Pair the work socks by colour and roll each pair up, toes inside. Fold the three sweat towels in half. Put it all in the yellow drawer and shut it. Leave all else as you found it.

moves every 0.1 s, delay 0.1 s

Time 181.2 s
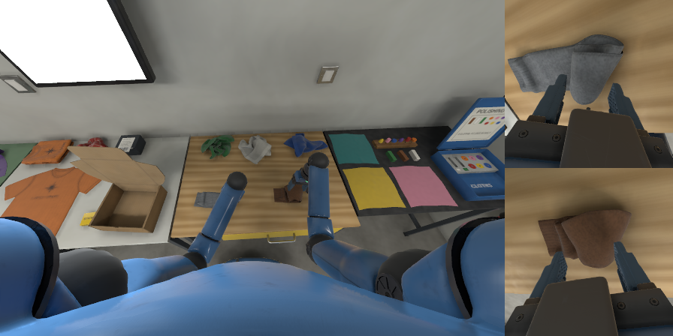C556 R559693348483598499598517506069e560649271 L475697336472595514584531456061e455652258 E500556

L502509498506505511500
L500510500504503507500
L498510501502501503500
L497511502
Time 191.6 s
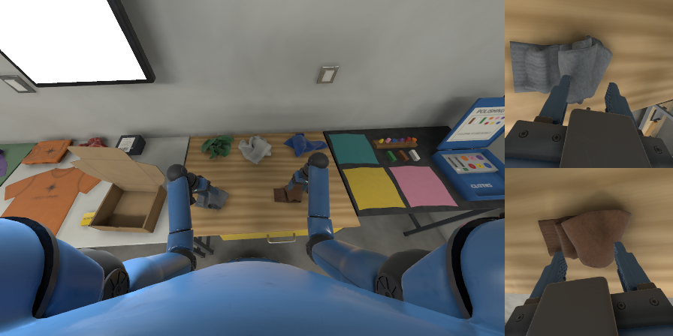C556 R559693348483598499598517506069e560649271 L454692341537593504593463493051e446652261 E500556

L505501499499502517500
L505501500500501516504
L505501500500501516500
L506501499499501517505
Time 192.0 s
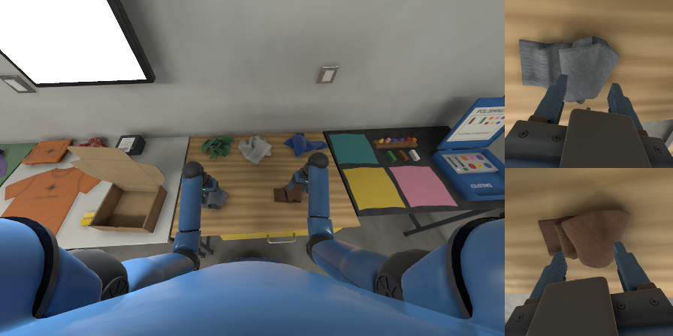C556 R559693348483598499598517506069e560649271 L456693341509600503599491491059e449652261 E500556

L507501499499501517500
L507502500499502516500
L505501500500502512500
L504501500500501508500
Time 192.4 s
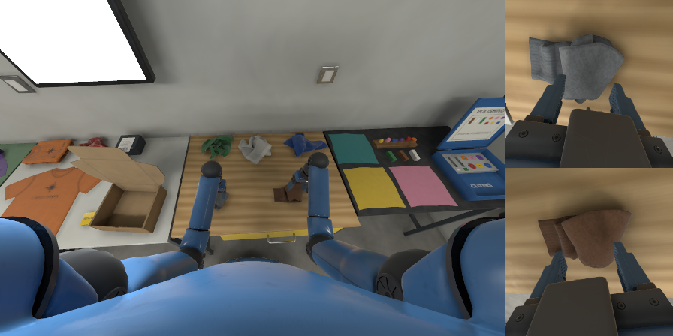C556 R559693348483598499598517506069e560649271 L459694340488599502599512489064e452652262 E500556

L502501499500500504500
hold
hold
L500499500
L500500500500500501503
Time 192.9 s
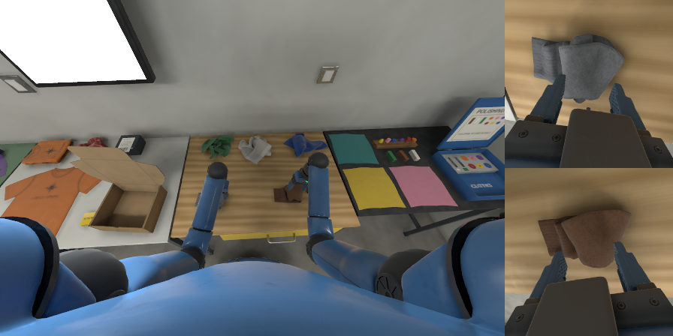C556 R559693348483598499598517506069e560649271 L460694340482598502598518489064e453652263 E500556

L502502500500501503500
L503504499501503505504
L504506498502505509500
L504508497502507512506
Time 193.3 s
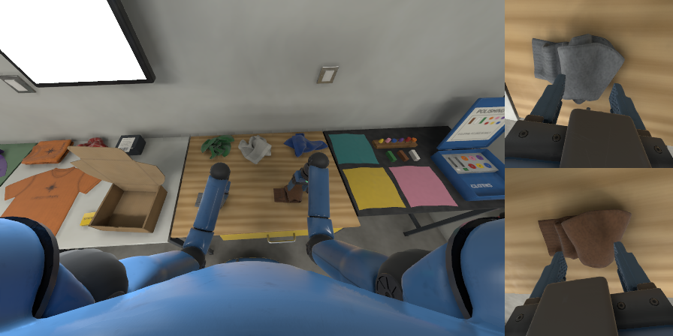C556 R559693348483598499598517506069e560649271 L460695340478598503597522487064e453652262 E500556

L503508498502507513500
L501509499502506512500
L499510500501504507500
L498511501501502503500
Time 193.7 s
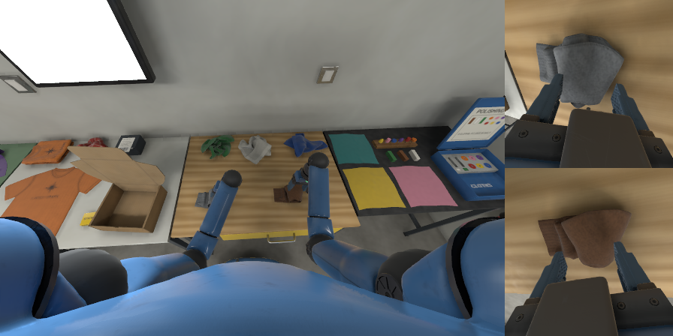C556 R559693348483598499598517506069e560649271 L461699339461592509589540478070e455652260 E500556

L496511501
L494510501
L494508500
L496506501
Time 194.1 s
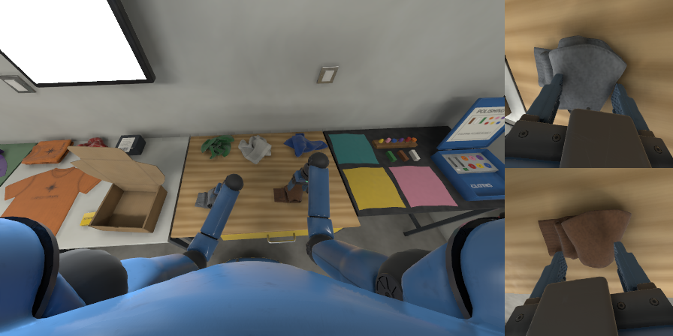C556 R559693348483598499598517506069e560649271 L460704340458590510587543477070e454652260 E500556

L498503501
hold
hold
L499499500500500500490
L498499500500500500490
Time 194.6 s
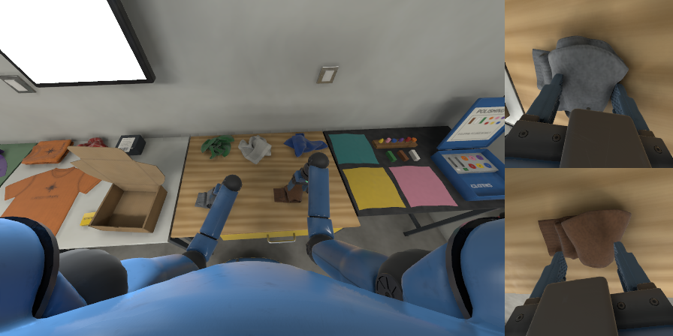C556 R559693348483598499598517506069e560649271 L459705340459590510588543477070e454652259 E500556

L498499500500500500490
L498499500
L498499500500500500490
L498499500500500500490
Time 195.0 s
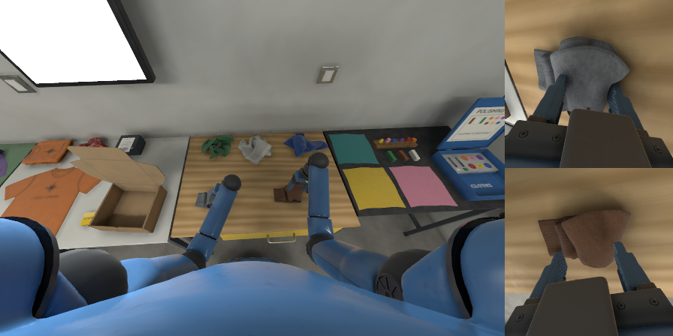C556 R559693348483598499598517506069e560649271 L458705340459590510588543477060e454652259 E500556

L499499501500500500490
L499499501
L498499500
L498499500500500500490
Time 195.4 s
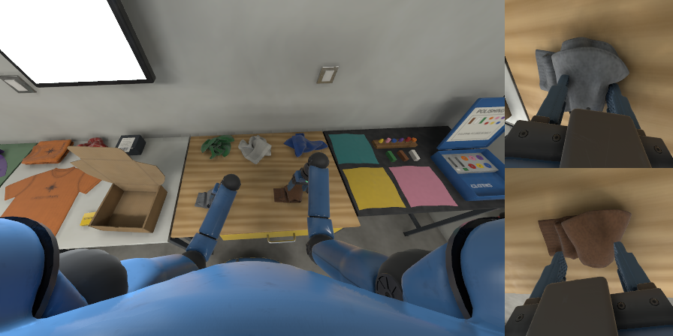C556 R559693348483598499598517506069e560649271 L457704341459590510588543477050e454652260 E500556

L498499500500500500490
L499499500500500500490
L500500500500500500490
L500500500500500500490
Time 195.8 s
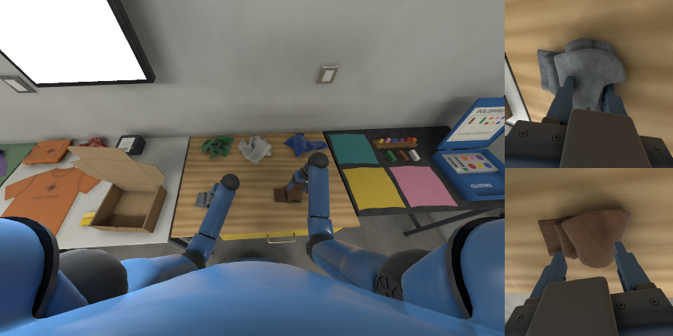C556 R559693348483598499598517506069e560649271 L456704341459590510588543477040e454652259 E500556

hold
L500499500500500500490
L500499500500500500490
L500500500500500500490
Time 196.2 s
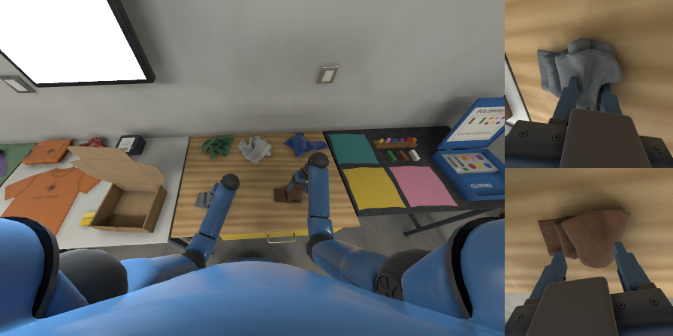C556 R559693348483598499598517506069e560649271 L456704341459590510588543477027e454652259 E500556

L500500500500500500490
L500500500500500500491
L500500500500500500492
L500500500500500500493
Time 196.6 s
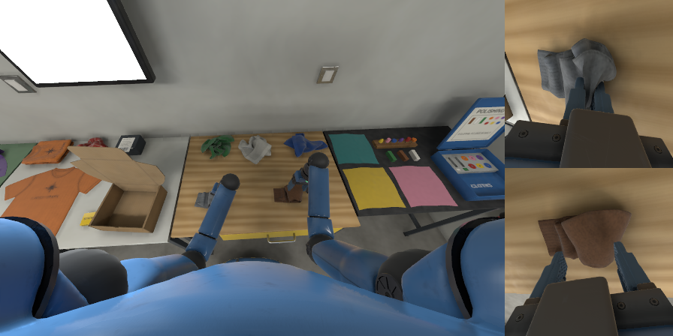C556 R559693348483598499598517506069e560649271 L456704341459590510588543477014e454652259 E500556

L500500500500500500493
L500500500500500500493
L500500500500500500493
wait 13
L505497499499499497500
L511493499498499492500
L516489500497498488500
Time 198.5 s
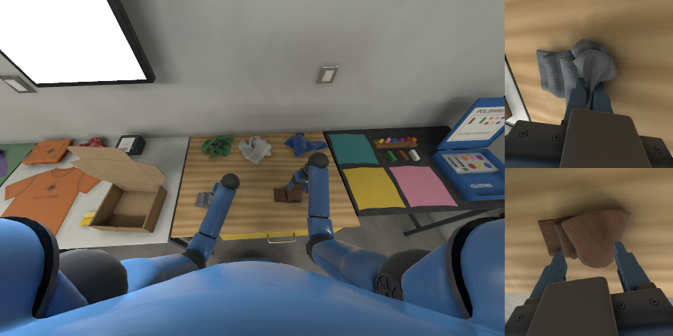C556 R559693348483598499598517506069e560649271 L457704341460591510588541477013e454652260 E500556

L517488500497498485500
L512490499497497484500
L505493500498497483500
L500495501498497483500
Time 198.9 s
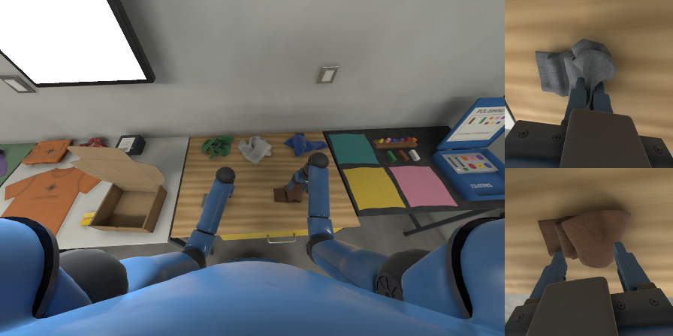C556 R559693348483598499598517506069e560649271 L464699340480598504596520479013e453652262 E500556

L498496500498497483500
L496496501498497483500
L494496501498497484500
L493497500498496484500
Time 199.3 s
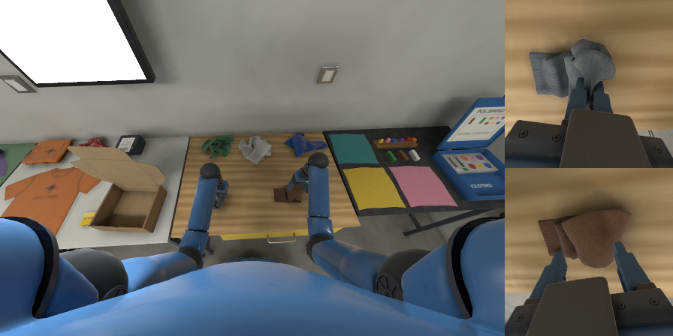C556 R559693348483598499598517506069e560649271 L463697341506600501598494483012e451652262 E500556

L492497500499496483500
L492498500499496483500
L492498500499496484500
L492499500499496484500
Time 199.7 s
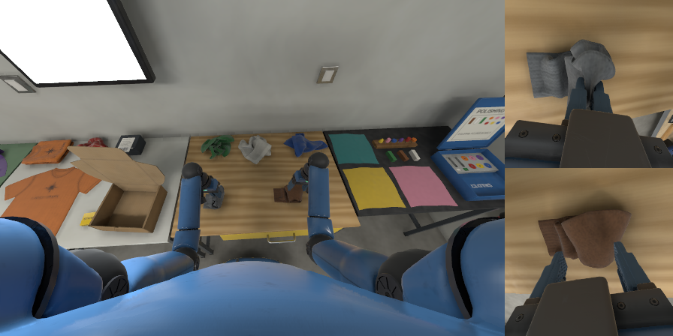C556 R559693348483598499598517506069e560649271 L460696341531595500594469489012e448652262 E500556

L491501500500495484500
L490503500500494484500
L489504499500494484500
L488505499500495484500
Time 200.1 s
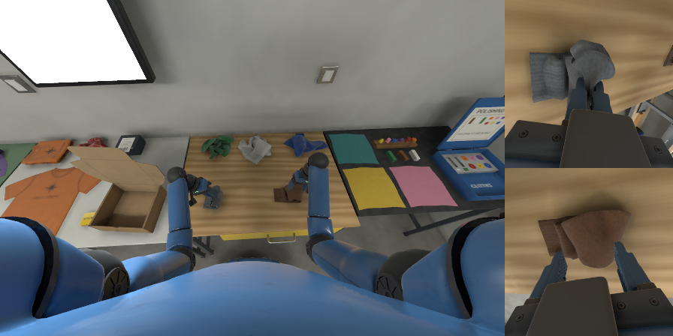C556 R559693348483598499598517506069e560649271 L456696341554584502584447496012e444652262 E500556

L489506500500495484500
L490508500500495484500
L490510499500496485500
L492509499501497488500
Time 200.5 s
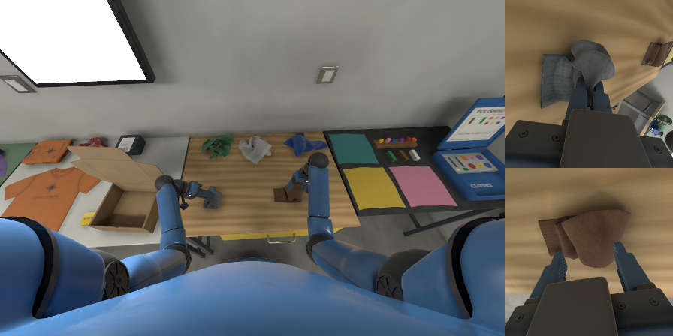C556 R559693348483598499598517506069e560649271 L451699341572569507569427502011e441651264 E500556

L495507499501498491500
hold
L499501500
L500500500
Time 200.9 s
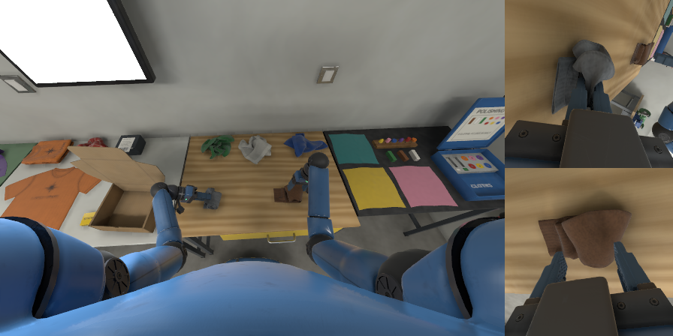C556 R559693348483598499598517506069e560649271 L448702341581558510558418503011e438650266 E500556

hold
hold
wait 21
L501500500500500499510
L502498500500500499508
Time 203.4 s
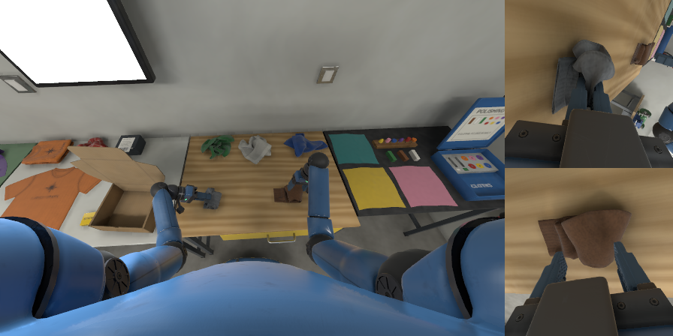C556 R559693348483598499598517506069e560649271 L448702341581558510558419504011e438650266 E500556

L503495500500500500521
L504494500
L503494500
L494494500500499503500
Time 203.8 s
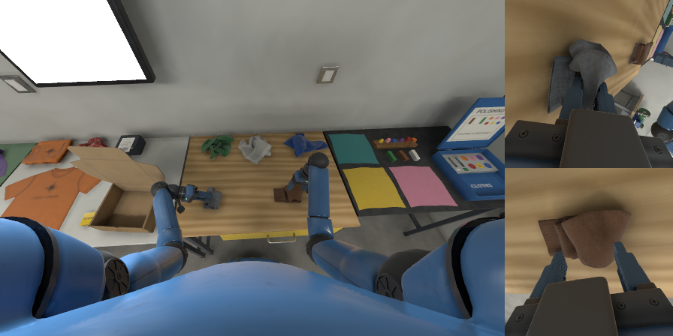C556 R559693348483598499598517506069e560649271 L450701341581558510558418504019e438651265 E500556

L485495499500499507512
L483494499501499512500
L486491499501499515505
L493489499499500516500
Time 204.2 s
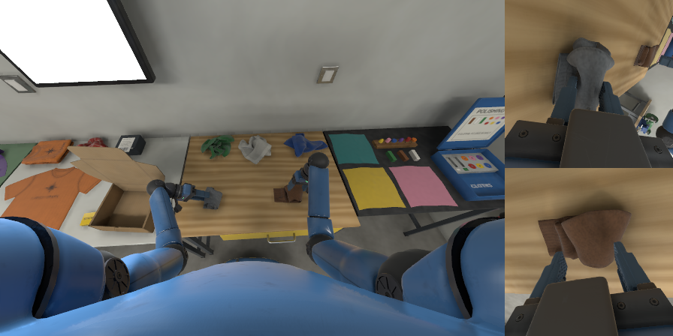C556 R559693348483598499598517506069e560649271 L445698341574566512566425504034e439651264 E500556

L499488499498501516506
L503488500498501516500
L504488500498501516505
L504489500498502516500
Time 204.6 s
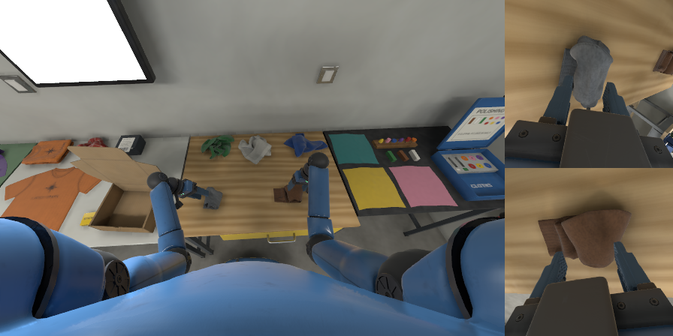C556 R559693348483598499598517506069e560649271 L443693340556583510583444505045e442652261 E500556

L504492501498502516505
L504496500498501516500
L504499500498501516504
L504501500498501516500
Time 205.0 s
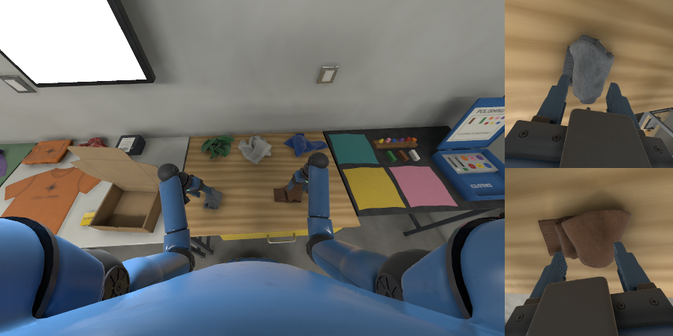C556 R559693348483598499598517506069e560649271 L445690340530595506595469504059e446652261 E500556

L504501500498501516505
L504501500498501516500
L505501500498501516505
L505502500498500516500
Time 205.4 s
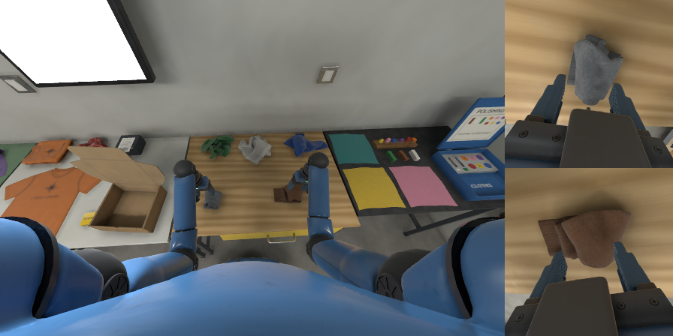C556 R559693348483598499598517506069e560649271 L447690340509600503600491503064e448652262 E500556

L505502500498500516500
L504501500498501513500
L503501500498501508500
L502501500499500504500
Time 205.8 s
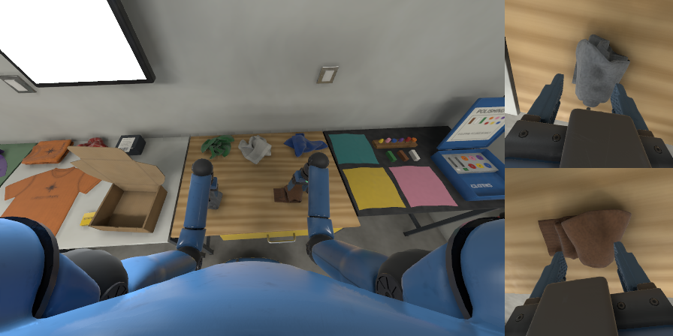C556 R559693348483598499598517506069e560649271 L449691341486599500599514503069e450652263 E500556

L500500500500500501503
hold
L500500499
hold
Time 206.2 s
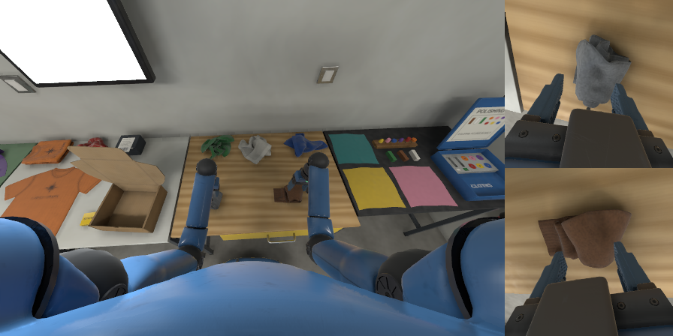C556 R559693348483598499598517506069e560649271 L449691341482598500598518502071e451652263 E500556

hold
hold
R504502499500502502500
R508505499500505505500
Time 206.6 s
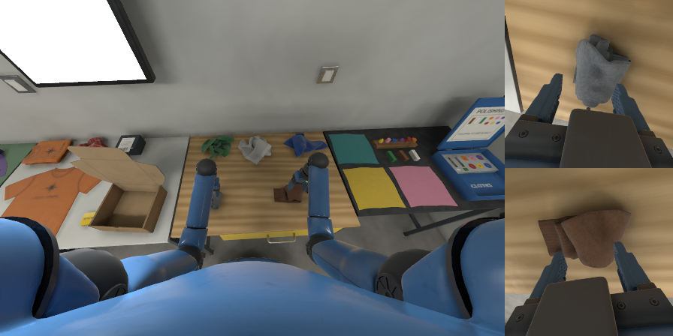C556 R559693348482598499598518505069e560649271 L449691340482598500598518502072e451652263 E500556

R511507498500507509500
R512509498501509511500
R510510498501510512500
R506510499501509512500
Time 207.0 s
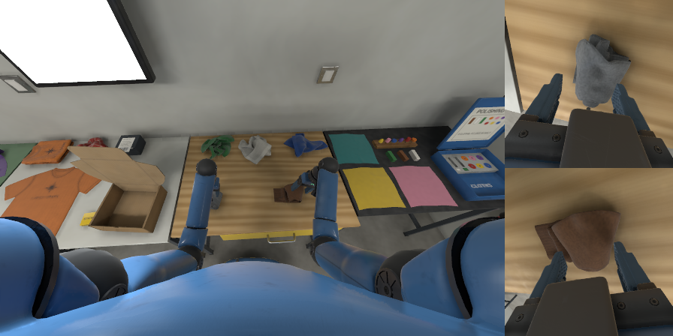C556 R564697348469595502595532494069e562650269 L449691340482598500598518502072e451652263 E500556

R502510500500507508500
R499510501500504504500
R497511501
R495512500
